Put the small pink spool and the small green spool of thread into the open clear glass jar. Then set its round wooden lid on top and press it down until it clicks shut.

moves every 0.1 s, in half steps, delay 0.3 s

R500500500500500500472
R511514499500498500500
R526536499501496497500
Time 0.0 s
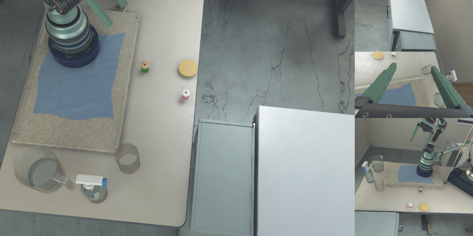C568 R470687394554572456468470410080

R541564499503494497500
R549586497502494495500
R552600498505494497500
R550604499511496504500
R547608501517498512500
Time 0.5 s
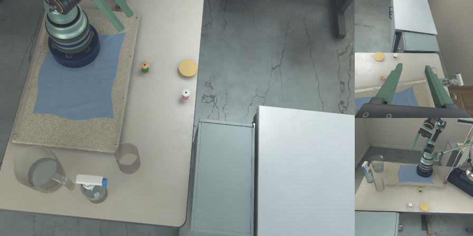C568 R476697394556572459470471409052

R545608501521500517500
R545608501521502517500
R547608501517504514500
R546606499513504509500
R547606498511504504500
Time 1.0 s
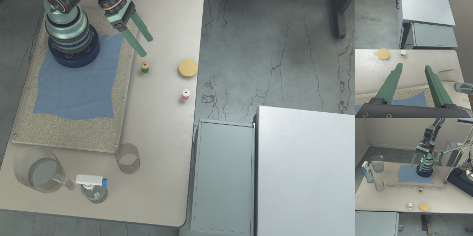C568 R489724393550581469474480406052

R549604497505504497500
R553602495502504490500
R552596494499504483500
R551590492494504477500
R549580491491502471500
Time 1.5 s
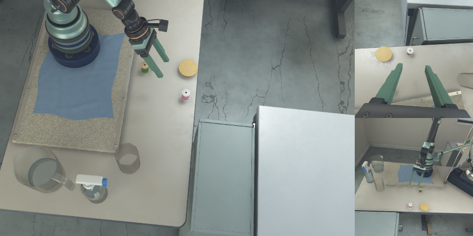C568 R500749392545586476471488405052

R544566491488502468500
R535546490488500468500
R522526494491500476500
R510510498493500485500
hold
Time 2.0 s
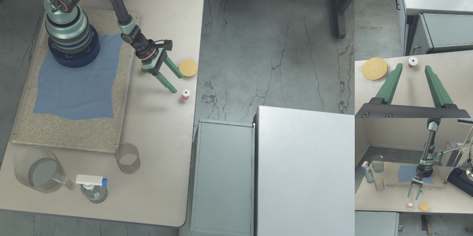C568 R514773390563572469466489406052

R502502499499500498500
hold
hold
R507516497
R515532493
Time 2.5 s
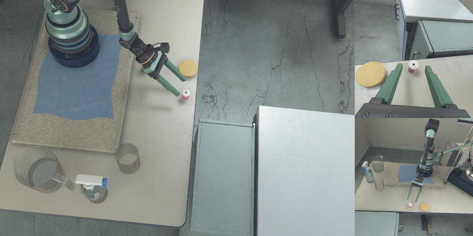C568 R516775389569564467465489407052

R518542492
R518542492
R515534493
R511524495
R505512497
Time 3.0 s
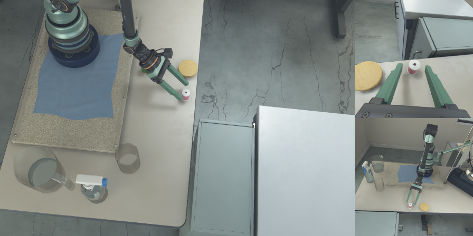C568 R519782388569564467465489407052

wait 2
R500500500
R500500500500500500460
R500500500500500500460
R500500500500500500460
R500500500500500500468
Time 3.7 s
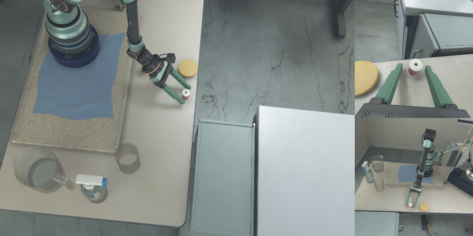C568 R521786387569564467465489407052

hold
hold
R499496498
R497476495501502502500
R491456486503504505500
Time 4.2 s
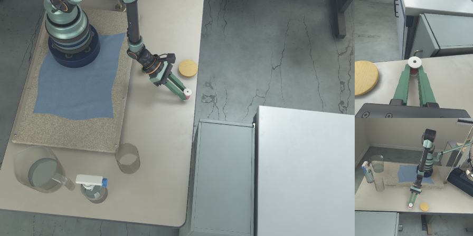C568 R521786387569564467465489407015

R474442463508512512500
R458442442511518519500
R448446429513522523500
R446454426515522524500
R447460428516524526500
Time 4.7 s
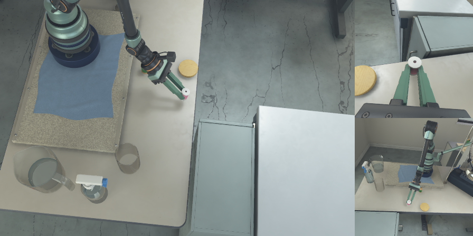C568 R517777382563569465461490409015

R446466430518522525500
R447470432520522524500
R448470434520522524500
R448470434522522523500
R446472435521520521500
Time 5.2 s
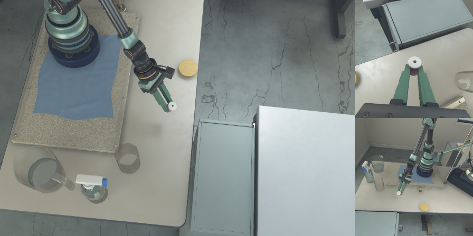C568 R504766364539586467445493417015

R443474434523520520500
R442476432523520520500
R442476427524522520500
R442476426524522518500
R442482426522522514500
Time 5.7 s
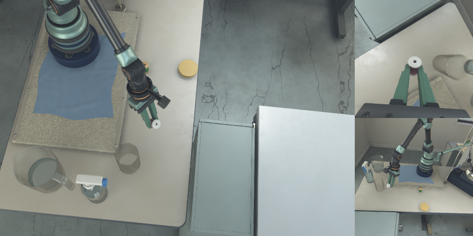C568 R491758348516597480431496427016

R446488430518520511500
R459494444512516508500
R474500462506510504500
R487502482503504501500
hold
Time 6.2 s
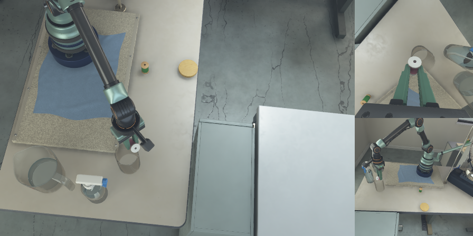C568 R477753331502600497420499440016

hold
hold
hold
R497524503
R494552507
R495576509
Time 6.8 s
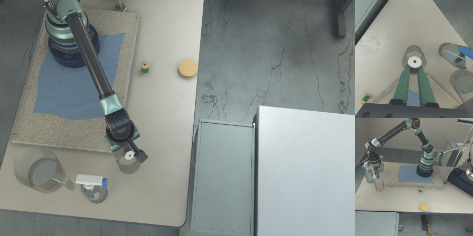C568 R474753326500600500418500443016

R498588505
R499592503
R498586501
R500570500
R500550500500500500511
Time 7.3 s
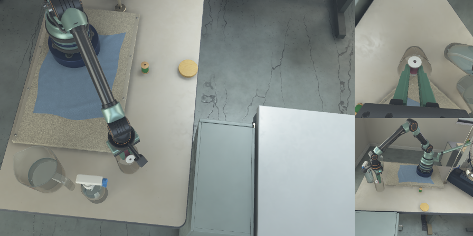C568 R473770327500600500418500443016

R500528500
hold
hold
hold
hold
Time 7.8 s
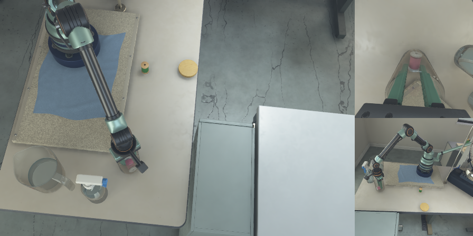C568 R473784327500600501418500443027

R500474500
R500446500
R501416497
R500400500
R502390499
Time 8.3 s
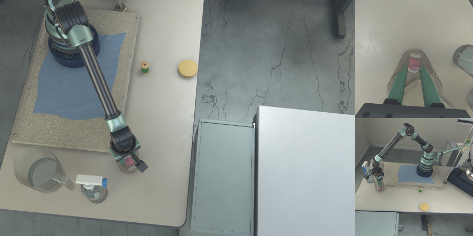C568 R473780327500600500418500443027

R502396508500500500500
R505422540500494500500
R511450576500488500525
R513482600500484500500
R513502609497484499500
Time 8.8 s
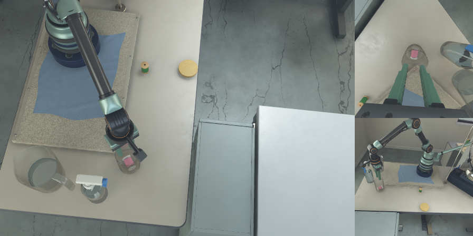C568 R473754329500600500418500443027

R513514611497482499500
R514520606500480500500
R514526606500476500500
R513530609499474498500
R512532607499474498500
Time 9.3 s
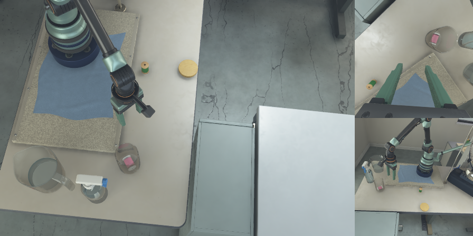C568 R477752354502600498427500432052

R513534604499472498500
R515538605499470498500
R515540603499468498500
R514542602499466498500
R513544600499464498500
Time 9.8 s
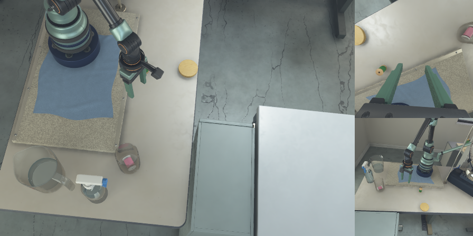C568 R480760382504600497445499416052

R512548593499464498500
R512550583500468500500
R508544560500478500500
R506534537500486500500
R503520516
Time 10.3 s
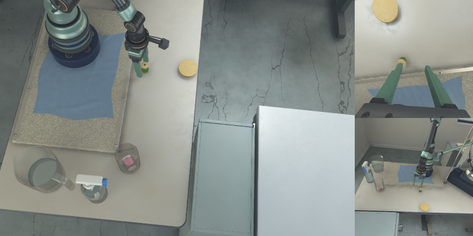C568 R483772406506600497473499404052

hold
hold
hold
R502514504
R502526504499498498500
R500528504
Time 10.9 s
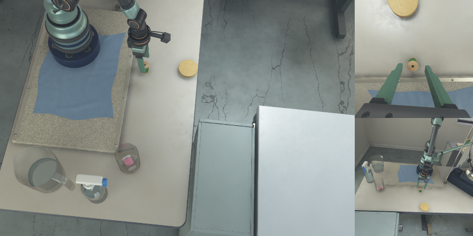C568 R484778413506600498481499402052

R499522503
R499512503
hold
R500500500
hold
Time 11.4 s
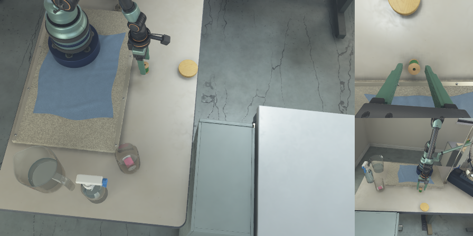C568 R485783414507600498482499402052

R500500500500500500460
R500500500500500500460
R500500500500500500460
R500500500500500500460
R500500500500500500490
R500500500500500500490
R499498498500500500490
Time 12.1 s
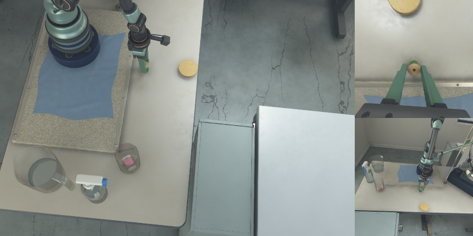C568 R485783414507600498482499402027

R499478494501502502500
R499456483501506502500
R497444455500518500500
R493442426501530502500
R490446410501536502500
R488452402501536502500
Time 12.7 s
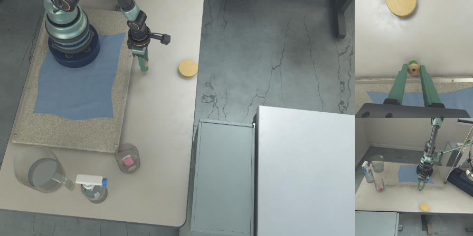C568 R484777411506600498479499402027

R486458398501534502500
R486462398502532504500
R487464396501530502500
R487466396501530502500
R486468394501528502500
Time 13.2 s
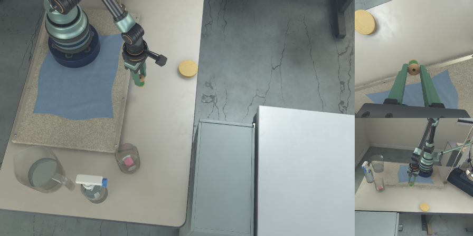C568 R481764388504600497451499413027

R486470394503526501500
R488472393503524501500
R489474395501522502500
R489478395501520502500
R486482394500518500500
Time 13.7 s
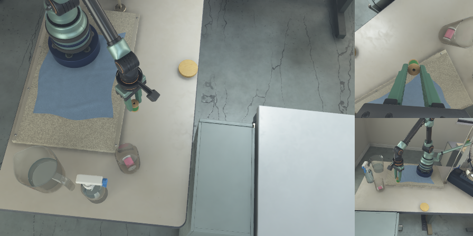C568 R478755361501600498431500428027

R488486398500516500500
R490492408500514500500
R494498430500510500500
R496504453500506500500
R498504477
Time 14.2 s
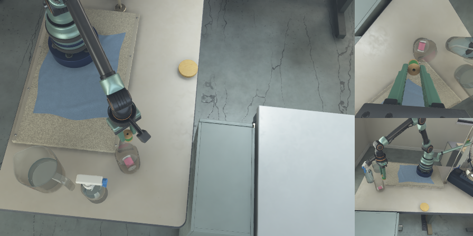C568 R474750335500600500420500440027

hold
hold
hold
R500520500
R500544500
R500566500
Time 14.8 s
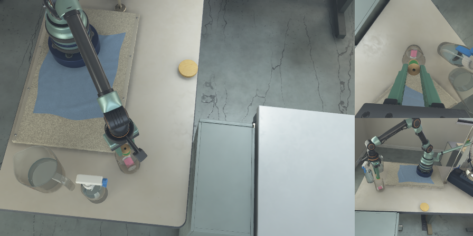C568 R473750326500600500417500444027

R500574500
R500574500
R500570500
R499556503
R499538503500500500510
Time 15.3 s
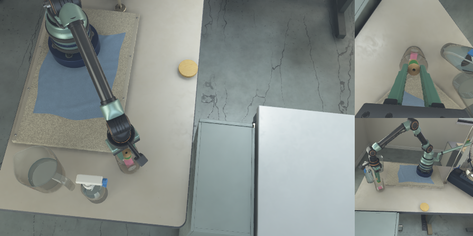C568 R473762326500600501418500443027

R500518500500500500503
hold
hold
hold
hold
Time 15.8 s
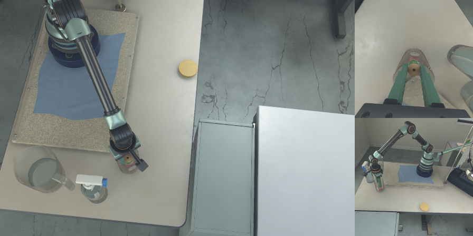C568 R473775326500600501418500443028

hold
R500472500
R500442500
R501414497
R504406505497498499500
R518434538494492496500
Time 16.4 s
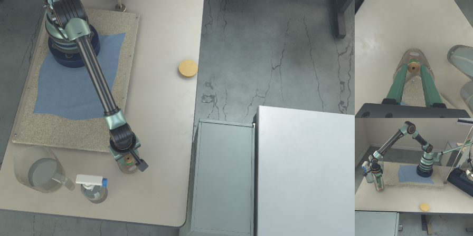C568 R473773326500600501418500443030

R532476575489484494540
R542504597484480490540
R545516598482478489540
R547520597480476485530
R549522596479474483500
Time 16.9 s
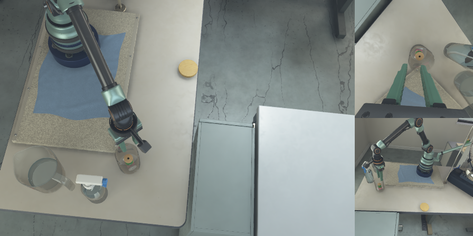C568 R477756334502600496421499439030

R548522595478474481500
R548522590480474481500
R550520589480474481500
R549520588482474480500
R549520588483474477500
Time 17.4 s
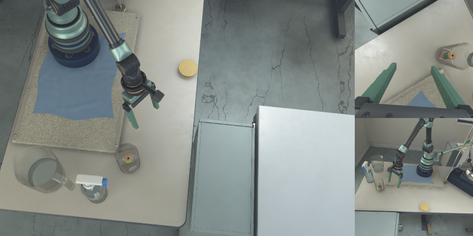C568 R487760356516597481434496425080

R548522590486472478500
R551524596491470484500
R551528602496468491500
R552532604497466493500
R552534604498466492500
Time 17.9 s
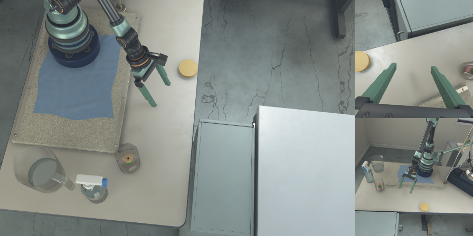C568 R500766379542586471454492412080

R556534602496468486500
R555534591494472478500
R549530572494478472500
R539522550496486471500
R526514528495492476500
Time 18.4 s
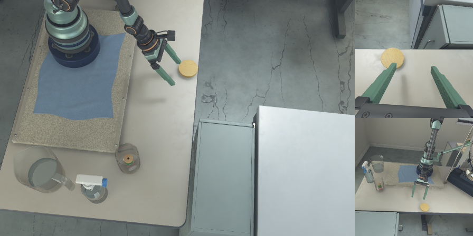C568 R513774404556580481480491402080

R517510512497496484500
R509504505498498492500
hold
hold
hold
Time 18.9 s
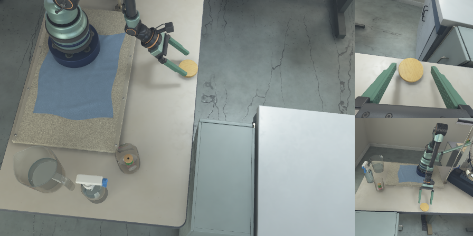C568 R521780415574566485490489401080

R507518501
R513534500
R513538500
R509526500
R505514502
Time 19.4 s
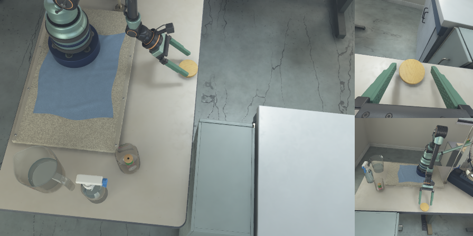C568 R523782415575565485490489401080

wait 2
R500500500500500500500
R500500500500500500460
R500500500500500500460
R500500500500500500460
R500500500500500500460
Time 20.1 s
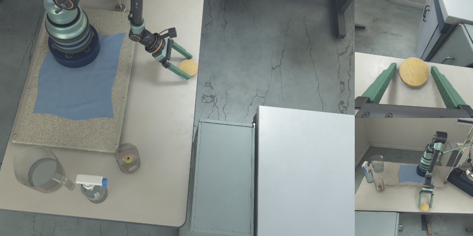C568 R525787415575565486490489401080

R499496498500500500490
R497476493500502500490
R492454484500504500490
R482446466501510506500
R469450446504516514500
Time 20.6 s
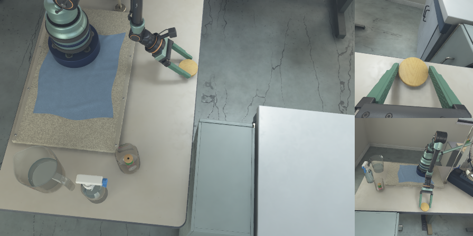C568 R525786415575565485490489401069

R459456431506522522500
R454460420507526525500
R451462412507528519500
R447460403504530514500
R445462400502532508500
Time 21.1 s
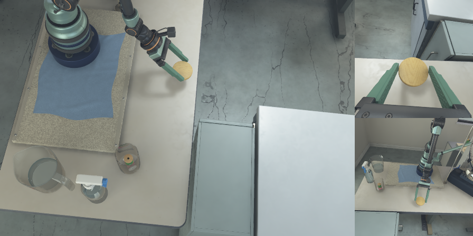C568 R518773403565573479479490403069

R446464397501532502500
R444468393496532495500
R446470393492532493500
R444472392491532489500
R445472389487532486500
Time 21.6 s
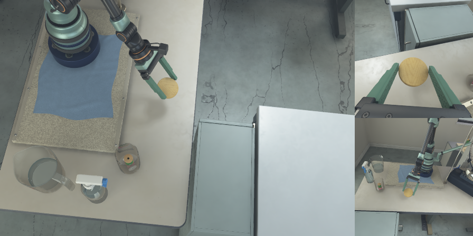C568 R504763380552579466454492411069

R444474392482530484500
R445478395480528485500
R443484394487528491500
R441490395494528496500
R442494399497526499500
